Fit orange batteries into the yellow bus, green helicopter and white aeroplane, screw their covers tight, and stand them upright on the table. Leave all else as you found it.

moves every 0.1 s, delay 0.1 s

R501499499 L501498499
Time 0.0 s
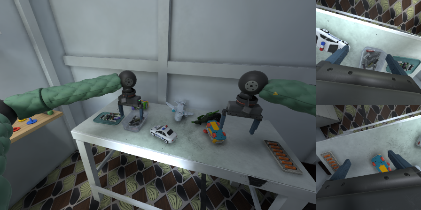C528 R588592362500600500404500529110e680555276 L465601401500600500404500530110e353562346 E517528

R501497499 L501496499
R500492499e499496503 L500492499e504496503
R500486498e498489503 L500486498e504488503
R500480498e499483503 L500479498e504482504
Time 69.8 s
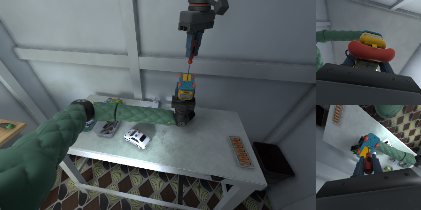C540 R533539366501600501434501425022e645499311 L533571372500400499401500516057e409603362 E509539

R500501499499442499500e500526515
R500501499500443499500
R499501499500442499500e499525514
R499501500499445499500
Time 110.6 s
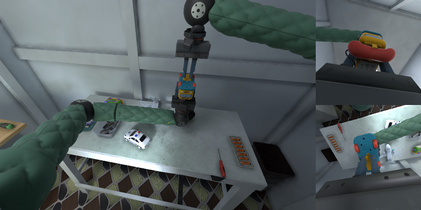C540 R532561368500600501402499517014e647530322 L533570372500400500401500516057e409603362 E509539

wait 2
R500504499
R500509500500499500500
R500510500
R499507499
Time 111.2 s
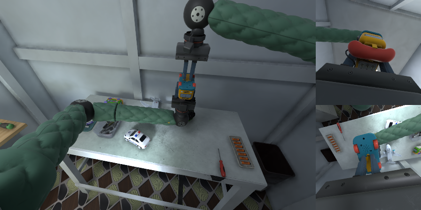C540 R532564368500600501401499516014e647532322 L533570372500400500401500516057e409603362 E509539

R499503499
hold
R499499499500500500486
hold
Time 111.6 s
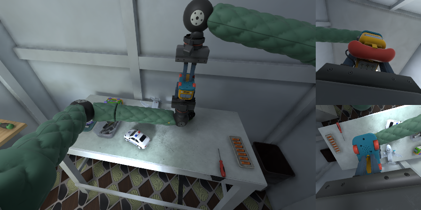C540 R533565368500600501401500516013e647533322 L533570372500400500401500516057e409603362 E509539

hold
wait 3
R499499498
R499498498
R499497499
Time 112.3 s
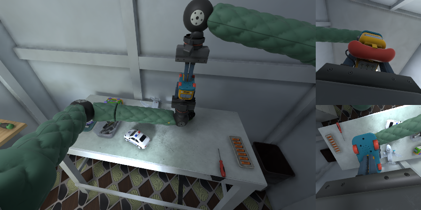C540 R532565368500600501401499516004e647533322 L533570372500400499401500516057e409603362 E509539

R499496499
R499495499
R499495498
R499495498
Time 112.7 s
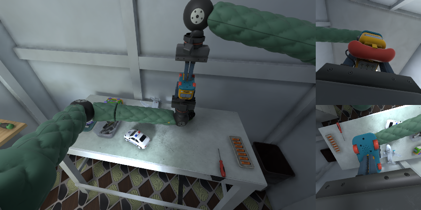C540 R532564368500600501401499516004e647532322 L533570372500400500401500516057e409603362 E509539

R499495499
R499495499
hold
hold
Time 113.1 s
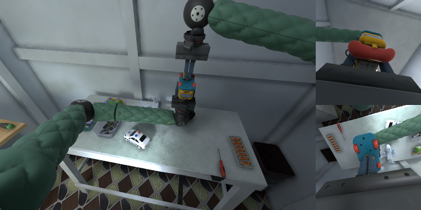C540 R532563368500600501401499516004e647531322 L533570372500400500401500516057e409603362 E509539

hold
R501486499
R505474499
R517472499e508488490
R530476499e519478477
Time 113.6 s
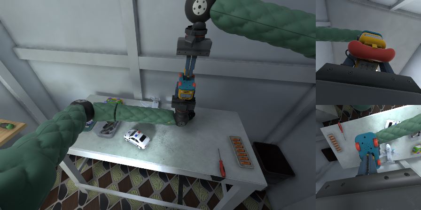C540 R534556368500600501401499516004e649527320 L533570372500400500401500516057e409603362 E509539

R533483499e521483476
R528490499e515496484
R515496500
hold
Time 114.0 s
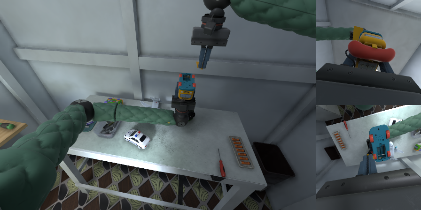C540 R547550368499600501401499516004e656522312 L533570372500400500401500516057e409603362 E509539

hold
hold
hold
hold
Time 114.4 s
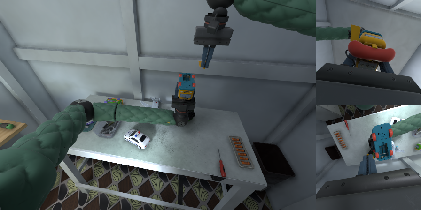C540 R547550368500600501401500516004e656522311 L533570372500400500401500516057e409603362 E509539

hold
hold
hold
hold
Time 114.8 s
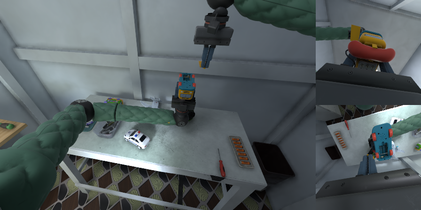C540 R547551368500600501401499516004e656522311 L533570372500400500401500516057e409603362 E509539

R499498498
R499498498
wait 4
R498499500
hold
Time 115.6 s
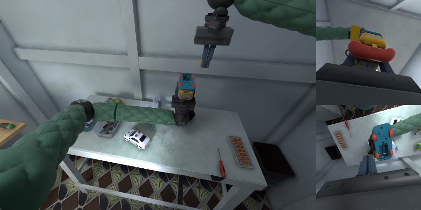C540 R547550368500600501401499516004e656522311 L533570372500400500401500516057e409603362 E509539

hold
hold
R506509495
R515521492
R526534488
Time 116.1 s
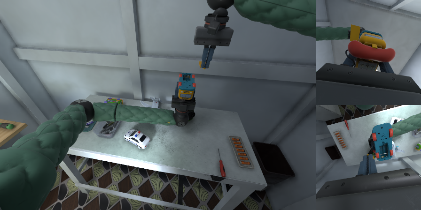C540 R549554367500600501401500516004e660526309 L533570372500400500401500516057e409603362 E509539

R532542486
R535546485e527530474
R535547484e526527471
R535547484
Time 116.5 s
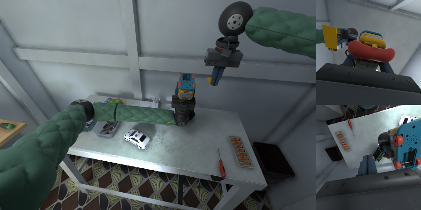C540 R563572362499600501401499516000e672537296 L533570372500400500401500516057e409603362 E509539

R525535488
R511516494
hold
hold
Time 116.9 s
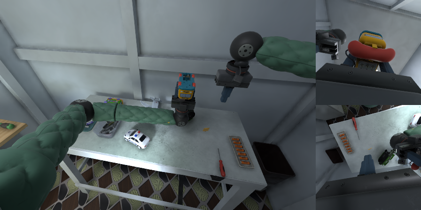C540 R572585359499600501401499516000e677542290 L532570372500400500401500516057e408603362 E509539

R499499499
hold
hold
hold
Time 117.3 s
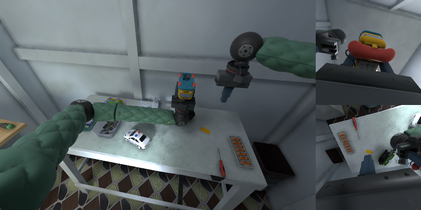C540 R572585358500600501401499516000e677543289 L533570372500400500401500516057e409603362 E509539

R498498499
R501502500500497500511
R508511501500491500500
R518523503500484500517
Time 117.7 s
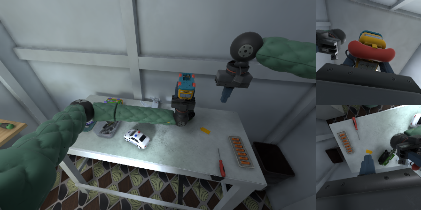C540 R573586359499600501401499513000e678544288 L533570372500400500401500516057e409603362 E509539

R526535505500477500500
R532544506500471500500
R534545506501469499500e510521482
R535545506501469499500e509516482
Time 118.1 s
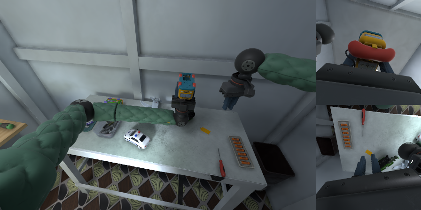C540 R585603361499600500403499476017e683553279 L533570372500400500401500516057e409603362 E509539

R533545506500469499500
R533547506500469499500
R534544507501469500500
R536547507500468500500
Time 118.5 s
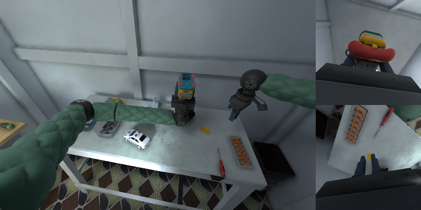C540 R601623364500600500424500435017e687560271 L533570372500400500401500516057e408603362 E509539

R535545507500468499500e502514493
R534546507501468499500e501512495
R533544507501470499500e500513497
R530539505500473499500e499511500
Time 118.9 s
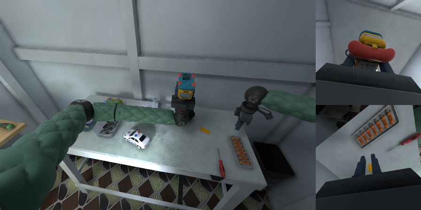C540 R616644368500600500462500407017e688565266 L532570372500400500401500516057e408603362 E509539

R523529504500479500500
R515519502501486500500
R506508500501493500500
R500500500
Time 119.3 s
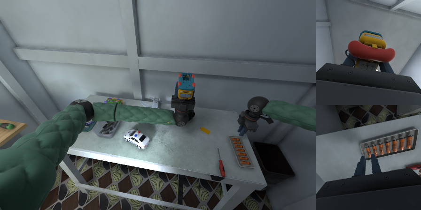C540 R625656369500600500489500401017e689568264 L532570372500400500401500516057e408603362 E509539

hold
hold
hold
hold
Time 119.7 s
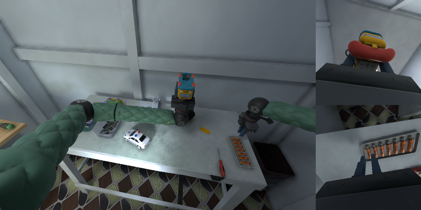C540 R625657370500600500490500401017e689568265 L532570372500400500401500516057e408603362 E509539

R499497500
hold
hold
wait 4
R500509499
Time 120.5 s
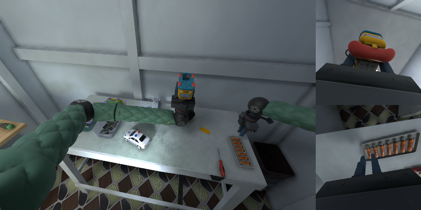C540 R625656370500600500489500401017e689568265 L532570372500400500401500516057e408603362 E509539

R500519498500500499500
R500526498
R500525498
R501519499
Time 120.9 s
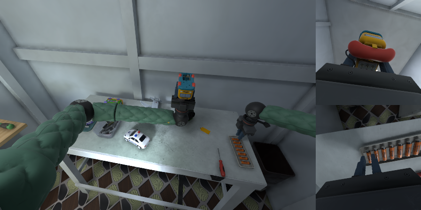C540 R626666370500600500490500401017e688572266 L532570372500400500401500516057e408603362 E509539

R500512499
R499504499
hold
hold
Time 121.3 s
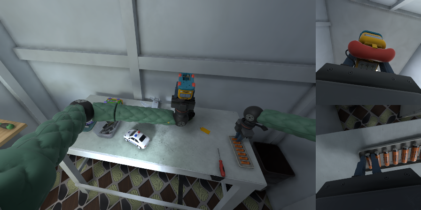C540 R626670369500600500489500401017e687573267 L532570372500400500401500516057e408603362 E509539

R499498499500500500497
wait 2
R499499500500500500497
hold
R499499499500500500497
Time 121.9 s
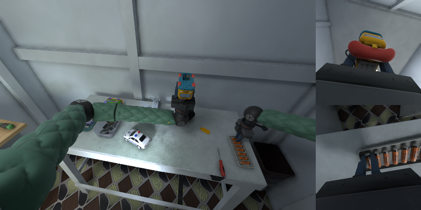C540 R626670370500600500489500401014e687573267 L532570372500400500401500516057e408603362 E509539

R499499499500500500497
R499499499500500500497
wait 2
R498484499500501500497e499494505
R496468499500502500500
R490453500500506500500
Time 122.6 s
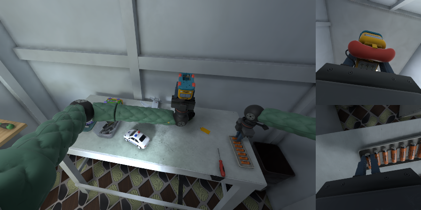C540 R625664369500600500488500401013e688570266 L532570372500400500401500516057e408603362 E509539

R484444500500511500500
R476439500500515500500
R472442500500518500500e496486514
R470440501500520500500e495483517
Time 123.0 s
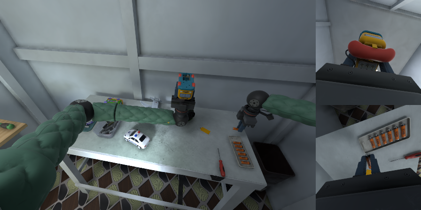C540 R616640370500600500467500406013e688564267 L532570372500400500401500516057e408603362 E509539

R471442501500520500500e494483518
R470441500499520500500e493484520
R470440500499519500500e491483523
R470442500500519500500e489483524
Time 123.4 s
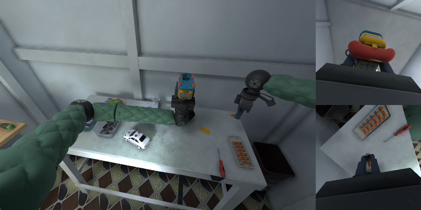C540 R604615370500600500441500419013e686555274 L532570372500400500401500516057e408603362 E509539

R470441501500520501500e489481523
R471442500500520501500e488480523
R470440500500520500500
R470440500500519500500
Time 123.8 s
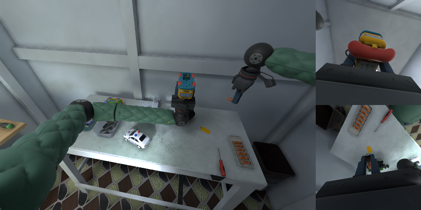C540 R592590371500600500420500440013e681546282 L533570372500400500401500516057e408603362 E509539

R469441500500520500500
R467445500500520500500e480474528
R462449501500521501500e477472530
R452461501500520501500e472476535
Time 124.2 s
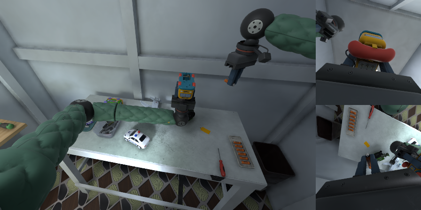C540 R578567371499600501405500467013e674534293 L533570372500400500401500516057e408603362 E509539

R443473501500520500500e467480540
R437481501500521500500e463483542
R435485502500521500500e461483541
R437490501500519501500e459485539
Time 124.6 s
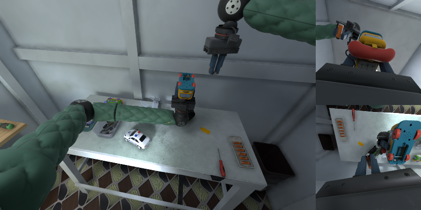C540 R553558372500600500400500497013e659524309 L533570372500400500401500516057e409603362 E509539

R441494500500518501500e460487535
R460506499500513500500
R480516499500506500500
R494513499
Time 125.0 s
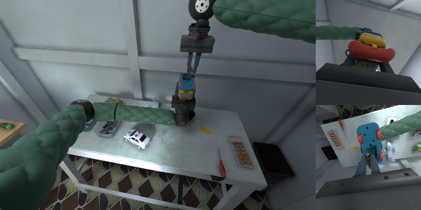C540 R535560373500600500401500516013e648521319 L533570372500400500401500516057e410603362 E509539

R500504499
hold
hold
R499499499
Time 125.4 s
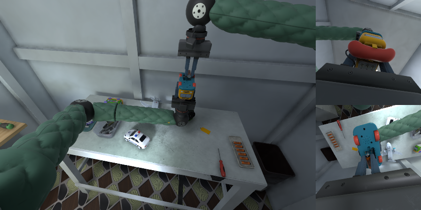C540 R535562373499600500401499516013e648522319 L533570372500400500401500516057e409603362 E509539

hold
hold
R500500498
hold
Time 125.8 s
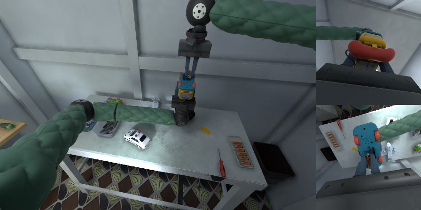C540 R535562373499600500401499516013e648522319 L533570372500400500401500516057e409603362 E509539

hold
R499498499
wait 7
R499498498
hold
hold
R499498499
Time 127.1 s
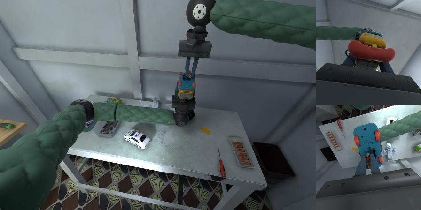C540 R535562372499600500401499516013e648522319 L533570372500400500401500516057e409603362 E509539

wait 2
R499501499
R499504499501500500500
R499505499
R499504498
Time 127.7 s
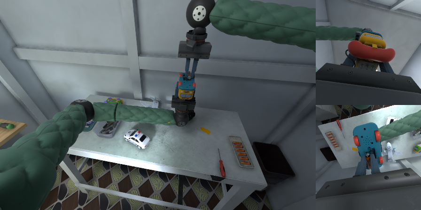C540 R535564373499600501401499516013e649523319 L533570372500400500401500516057e409603362 E509539

hold
hold
R499499499
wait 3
R499498499500500501506
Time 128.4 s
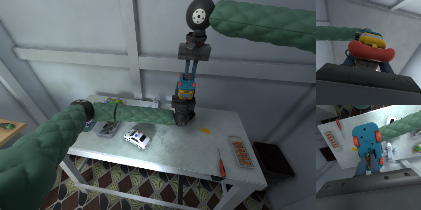C540 R535565372499600501401499516013e649523319 L533570372500400500401500516057e409603362 E509539

hold
hold
hold
R499497498
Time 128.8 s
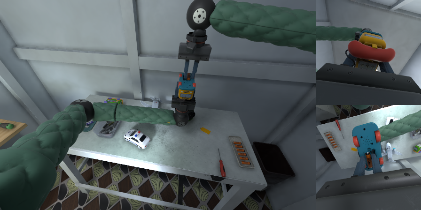C540 R535564372498600501401498516019e649524319 L533570372500400500401500516057e409603362 E509539

R499494498
R499491499
R499490499
R498492500500500500481
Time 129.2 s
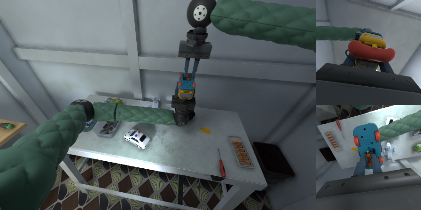C540 R535562372498600501401498516019e649522319 L533570372500400500401500516057e409603362 E509539

R497496503
R497499505
R497502505
R497504503
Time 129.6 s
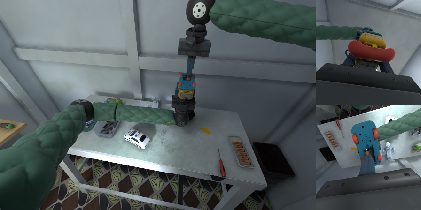C540 R534562375498600501401498516000e647523320 L533570372500400500401500516057e409603362 E509539

R497505500
R498505499
R499506500
R500506501
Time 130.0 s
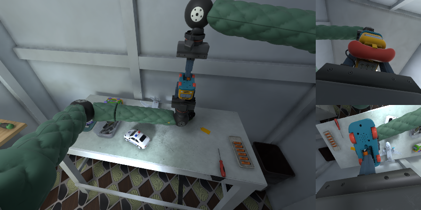C540 R534564375498600501401498516000e647524320 L533570372500400500401500516057e409603362 E509539

R500505501
R500504501
R500504500
R500503499
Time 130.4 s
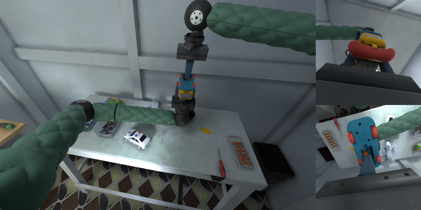C540 R534566376498600501401498516000e647525321 L533571372500400500401500516057e409604362 E509539

R499503498
R499503498
R499503497
R499503497
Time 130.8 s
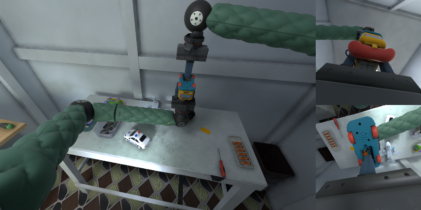C540 R534566375498600501401498516000e647525321 L533571372500400500401500516057e409604362 E509539

hold
hold
hold
R500488498e497495501
R503477496500501500513
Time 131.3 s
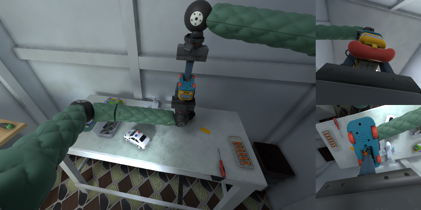C540 R534565375499600501401498516000e647524320 L533570372500400500401500516057e409603362 E509539

R517481489500507500500
R533496482500513500517
R545514477500517500500
R549527475500519500500e538518465
